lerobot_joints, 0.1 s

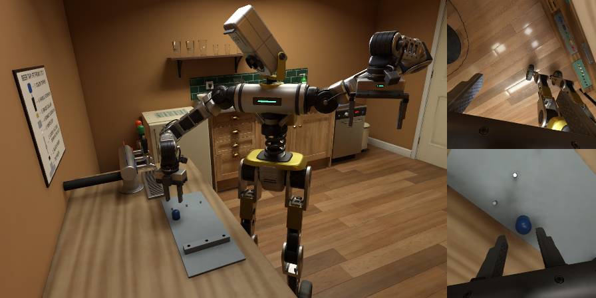R joints 32 51 -39 105 -121 98 28, 408 -290 96, -1 0 -100, -14 99 0, 43. L joints 1 118 19 108 123 -98 26, 331 374 423, 0 0 -100, 0 -100 0, 110. Torso joints 480. Base. Camera 1198 307 641, -85 -40 -34, -41 91 -5
{"right_j1.pos": 32.2, "right_j2.pos": 51.0, "right_j3.pos": -39.2, "right_j4.pos": 105.1, "right_j5.pos": -121.2, "right_j6.pos": 98.2, "right_j7.pos": 28.0, "right_grip.pos": 39, "left_j1.pos": 0.7, "left_j2.pos": 118.4, "left_j3.pos": 19.3, "left_j4.pos": 108.4, "left_j5.pos": 123.5, "left_j6.pos": -97.8, "left_j7.pos": 25.6, "left_grip.pos": 100, "t1.pos": 480.3, "forward.pos": 0.0, "left.pos": 0.0, "turn_left.pos": 0.0}

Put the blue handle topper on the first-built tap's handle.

{"right_j1.pos": 32.4, "right_j2.pos": 49.9, "right_j3.pos": -39.9, "right_j4.pos": 103.5, "right_j5.pos": -122.3, "right_j6.pos": 97.2, "right_j7.pos": 27.9, "right_grip.pos": 39, "left_j1.pos": 0.7, "left_j2.pos": 118.4, "left_j3.pos": 19.3, "left_j4.pos": 108.4, "left_j5.pos": 123.5, "left_j6.pos": -97.8, "left_j7.pos": 25.6, "left_grip.pos": 100, "t1.pos": 480.3, "forward.pos": 0.0, "left.pos": 0.0, "turn_left.pos": 0.0}
